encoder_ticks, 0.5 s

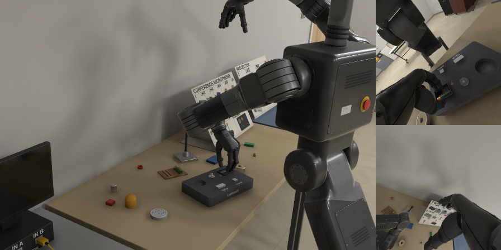R joints 116 22 -73 97 -98 104 -107, 436 -38 573, 0 0 -100, 100 0 0, 96, tips 15 -12 123, 21 106 124, 4 106 125, -13 107 122, -28 104 102. L joints 55 10 -79 66 88 -99 -121, 356 29 64, 0 -1 -100, 100 6 0, 23, tips 15 -28 124, 24 -66 125, 6 -66 125, -10 -41 63, -22 -40 57. Torso joints 375. Base. Camera -694 1148 799, 70 -62 -35, -65 -76 5
3373,2298,1216,3155,930,3229,829,96,15,-12,123,21,106,124,4,106,125,-13,107,122,-28,104,102,2676,2158,1149,2802,3053,919,671,23,15,-28,124,24,-66,125,6,-66,125,-10,-41,63,-22,-40,57,375,0,0,2048

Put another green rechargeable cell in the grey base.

3373,2298,1216,3154,930,3229,829,96,15,-12,123,21,106,124,4,106,125,-13,107,122,-28,104,102,2680,2231,1244,2783,3091,972,812,32,15,-24,124,24,-70,125,6,-69,125,-10,-40,65,-21,-40,59,375,0,0,2048
